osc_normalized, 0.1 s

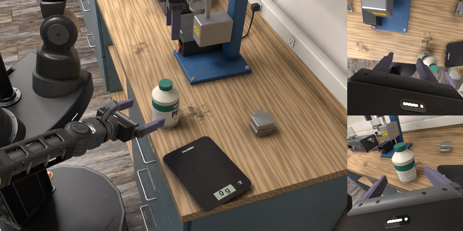R 403 112 108, 19 91 -37, 98 -21 0, 110. L 373 348 250, 0 0 -100, 61 -79 0, 69. Camera 829 -583 919, -30 63 -71, 89 45 2

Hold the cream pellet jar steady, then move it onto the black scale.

[0.012, 0.051, -0.022, 0.000, 0.000, 0.000, -1.00, 0.022, -0.055, -0.027, 0.000, 0.000, -0.007, -0.26]
